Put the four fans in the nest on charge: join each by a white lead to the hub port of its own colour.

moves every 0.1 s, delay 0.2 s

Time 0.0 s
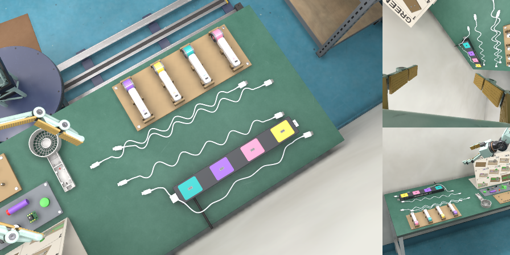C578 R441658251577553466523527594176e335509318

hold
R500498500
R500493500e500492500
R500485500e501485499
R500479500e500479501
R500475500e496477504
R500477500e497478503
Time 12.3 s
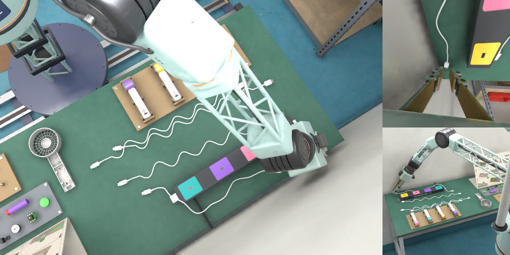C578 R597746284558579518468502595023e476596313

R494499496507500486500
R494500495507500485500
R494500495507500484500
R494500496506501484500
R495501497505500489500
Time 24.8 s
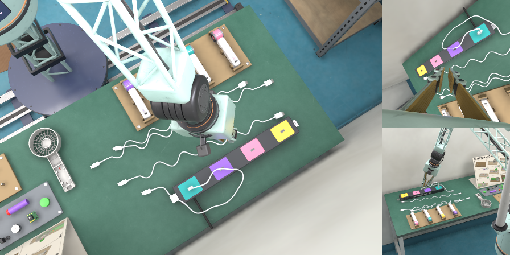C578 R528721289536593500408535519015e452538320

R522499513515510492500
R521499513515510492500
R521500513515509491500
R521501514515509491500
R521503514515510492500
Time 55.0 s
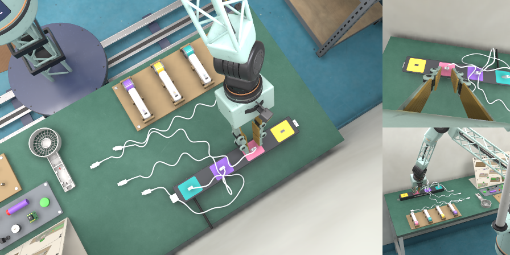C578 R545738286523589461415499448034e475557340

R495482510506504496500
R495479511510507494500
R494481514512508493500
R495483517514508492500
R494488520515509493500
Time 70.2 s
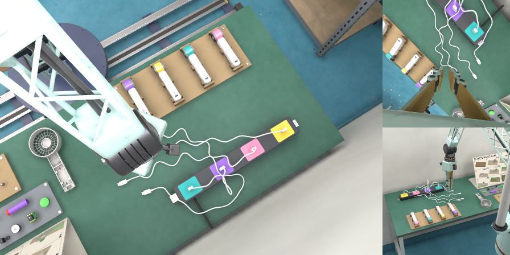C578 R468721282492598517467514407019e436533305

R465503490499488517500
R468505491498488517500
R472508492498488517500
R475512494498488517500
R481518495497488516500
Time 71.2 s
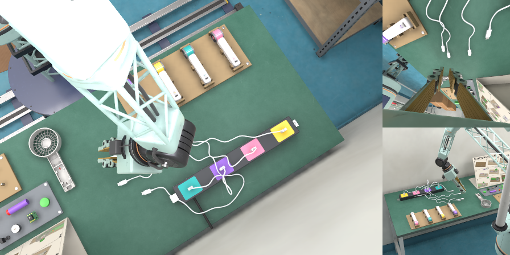C578 R442734275438579499507504400019e457560306

R504520502495485512500
R504516503495486511500
R504513502496489508500
R503510502497493505500
R501506501499496502500
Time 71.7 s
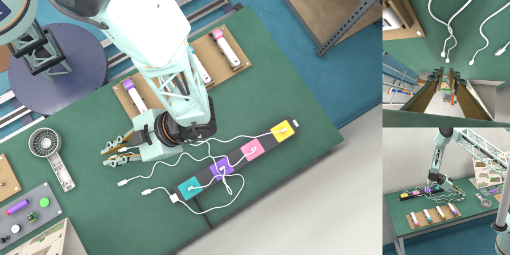C578 R443744276426563477530501405019e472579316

R500505500
hold
hold
hold
hold
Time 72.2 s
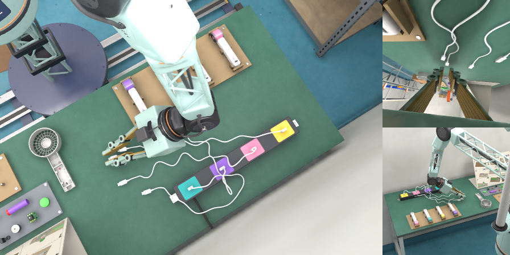C578 R444746276425562474533501406019e474582317

hold
R501505501
R502509501
R501510501
R500507501
R500504500
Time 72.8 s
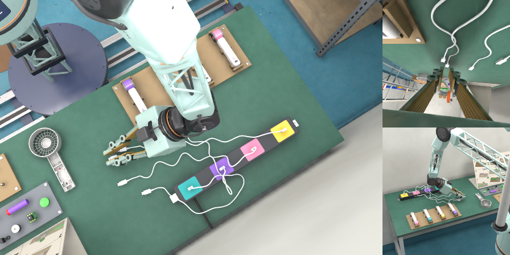C578 R444748276425562474533501406019e475585317

R500502500
hold
R500501500500500500481
hold
hold
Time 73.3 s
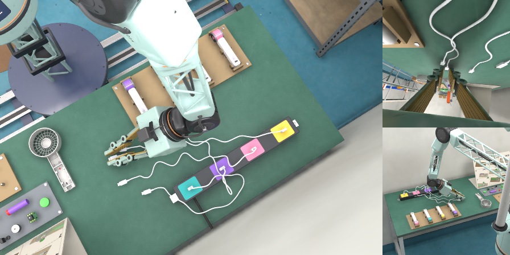C578 R444750276425561474533501406018e475586317

hold
hold
R501499498
R502498494
R503499490
R503500489
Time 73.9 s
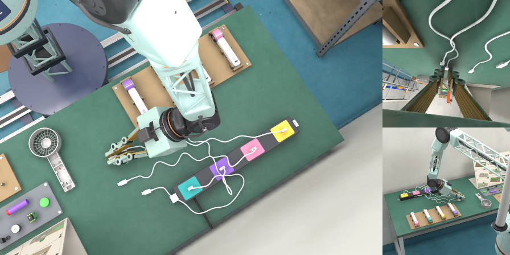C578 R445750276425561474533501406011e475586316

R503500491
R502500495499500500511
R501501498
hold
hold
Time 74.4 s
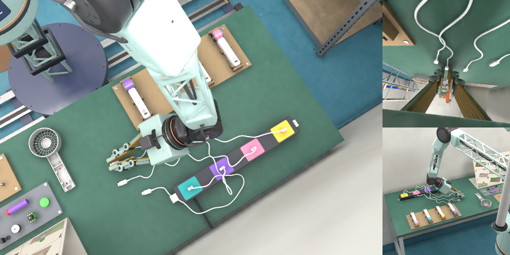C578 R446750271425561475532501405017e474587314

R500499500
R500494500
R501490502500500500497
R507490510499503504500
R513494520498506509500
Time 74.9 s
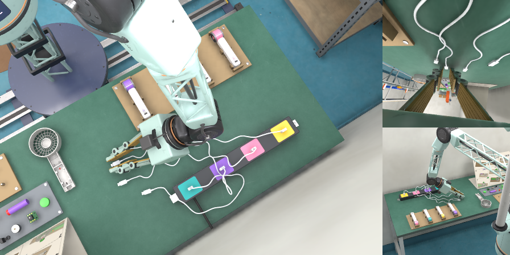C578 R446748271425561474533500406022e474585315

R519499526497508512500
R519501527497508512500
R511503517498506508500
R503503506
hold
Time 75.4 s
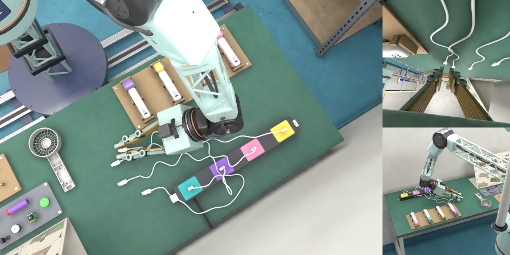C578 R454746283415549481522501402019e482599322

hold
R500501500
hold
hold
hold
R500500500497501499500
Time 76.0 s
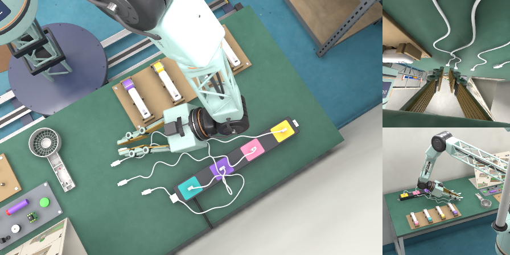C578 R454746283414547482520500402019e482600322

R501501500494503497500
R502501500493504497500
R501501500493504497500
R501503500
R500505500499501499500
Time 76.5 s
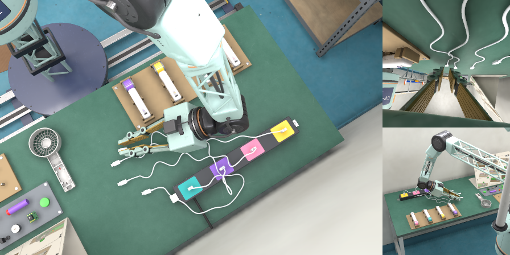C578 R455747283415549482515490402019e482599322

R500507499
R500507500
R500505500
R500502500
hold
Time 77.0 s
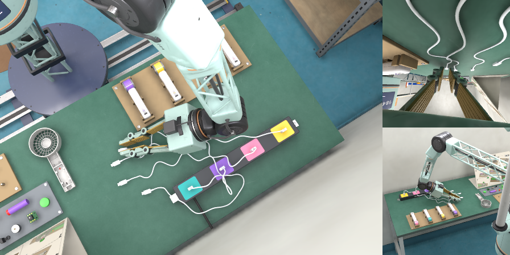C578 R455750283415549482514489402019e482602322

R500501500500500500481
hold
hold
hold
R500499500
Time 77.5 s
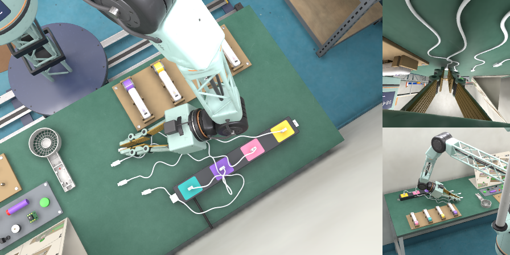C578 R455750283415549483514489402012e482602322

R500494499500500498500
R499487499500502497500
R499479498501506493500
R499473497503510489500
R499469497504513486500
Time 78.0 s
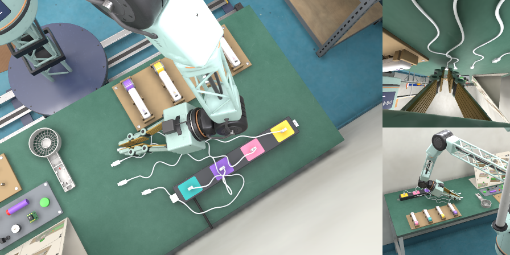C578 R454745282417553485510488401011e479594320

R499468496503514486500
R502469497502514486500
R505470499502514486500
R510472502502513485500
R515476503502512484500
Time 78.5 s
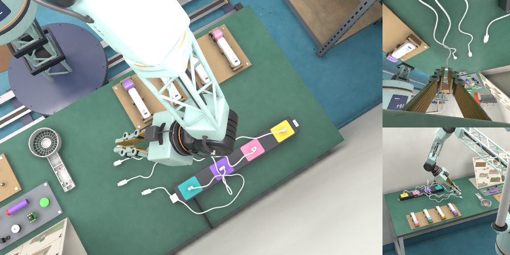C578 R455728281432574505485492401011e463564311

R520481505501511484500
R524485507501511484500
R527489509501512484500
R529492511501512484500
R532494512500512484500
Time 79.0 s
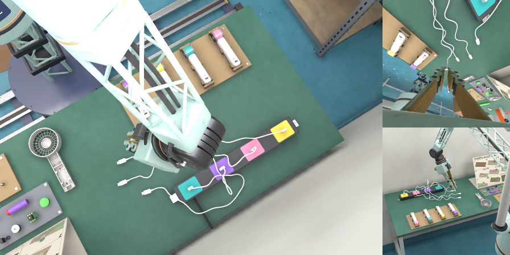C578 R466718285458589516464500407011e450544311

R533496514500512484500
R535498515500512483500
R536499517499512484500
R538498519498513485500
R540499521497512485500
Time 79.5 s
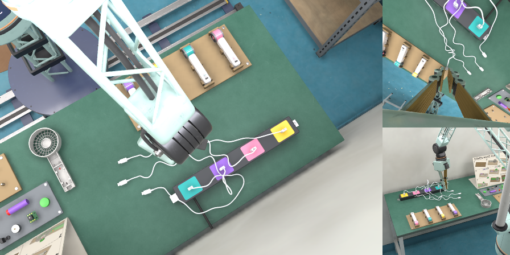C578 R484716293488597520446510417011e445534315

R540500523496511486500
R539500525496511488500
R539500527495510489500
R539501528494509490500
R538501531494508491500
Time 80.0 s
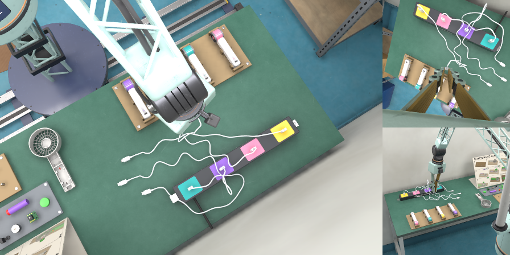C578 R506716305513599511432517428011e448529326

R537500533493508492500
R535500536492507493500
R534500539492506493500
R530501541491506495500
R524500543491505496500
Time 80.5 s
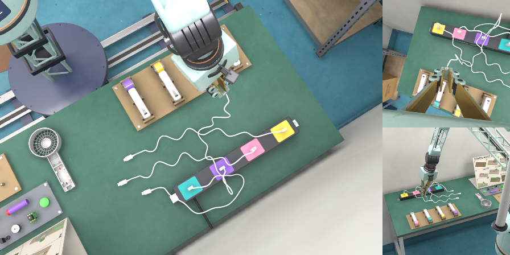C578 R525717324526596495425517436011e458528347

R519501546491504498500
R515505549490504499500
R509517547490505501500
R505526540489506502500
R503532526491506502500
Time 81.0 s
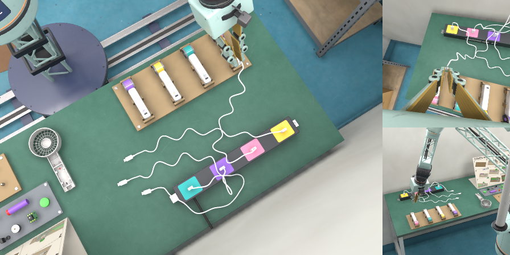C578 R534720349528593475420508441011e470531376

R502530513493505501500
R502523504496503500500
R502515501499501500500
R500508500
R500504500500500500500
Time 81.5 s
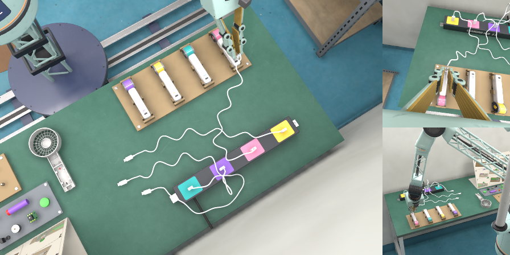C578 R535734356523590462415500447011e480546389

R500502500
hold
hold
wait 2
R499502501498500499500
R499503502497500499500
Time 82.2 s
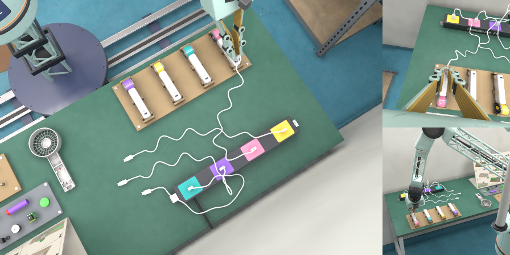C578 R535736356523590462415500447011e481547390

R499504502
R500503500499501500500
R501502499
R501501499
R500502499
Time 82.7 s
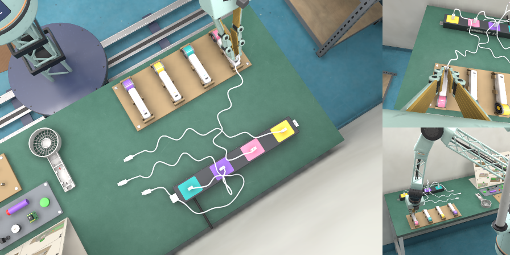C578 R535737356524588460415499448011e482549392

R500503499
R500504500
R500506500
R500510500
R500512500
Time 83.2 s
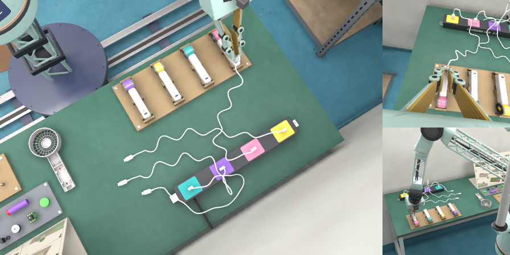C578 R535738356524588459415499448011e483550392

R500510499
hold
R499504500
R499500500
R499498500
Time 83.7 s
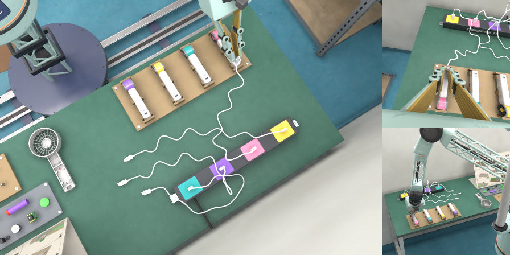C578 R535739356524588458415499448011e483551392

R500497500
R500497500
hold
hold
hold
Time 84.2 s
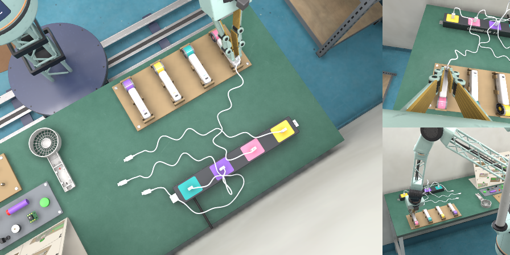C578 R535738356523589460415499448011e483550391

hold
R500501500
R500502500500500500510
R500501500500500500507
hold
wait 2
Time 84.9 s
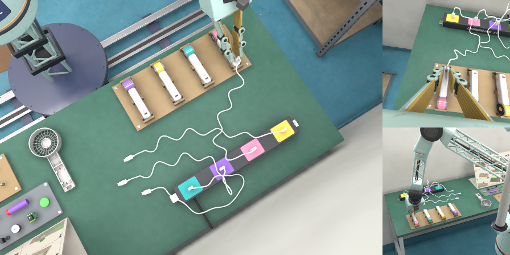C578 R535738356523589460415499448018e483550391

R500499500
R500497500
R500497500
hold
hold
R500500500500500500482
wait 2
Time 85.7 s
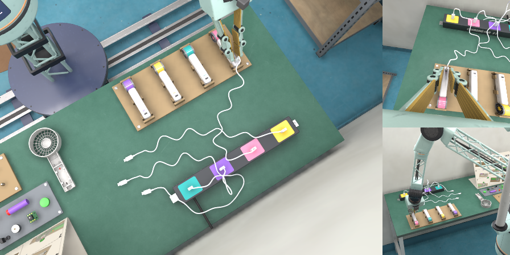C578 R535738356523589460415499448018e482549391

hold
hold
hold
R500502500
R500503500
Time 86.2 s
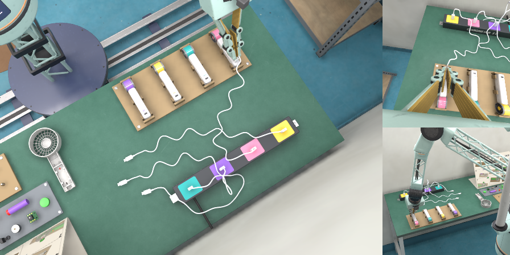C578 R535737356524588460415499448003e482549391

R500506500
R500509500
R500512500
hold
hold
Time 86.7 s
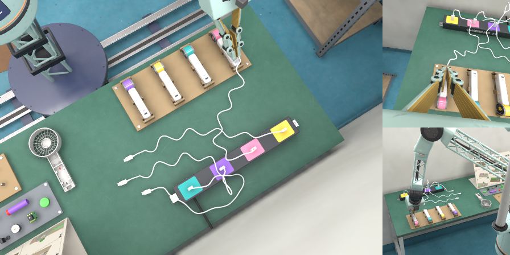C578 R534738356525587458415499448003e483550393

R500507500
R500503500
R501501499
R501500499
hold
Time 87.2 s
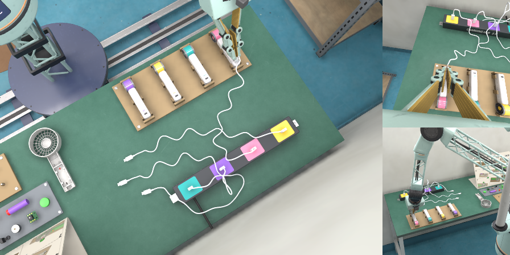C578 R534738356523588460415499448003e483549392

R500500500
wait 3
R500501500
R500502500500500500528
hold
hold
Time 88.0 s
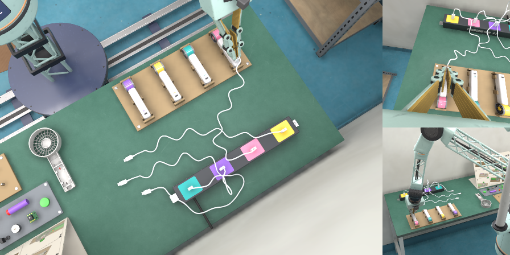C578 R535737356524588460415499448003e483549391

hold
hold
hold
R500500500
R498495503
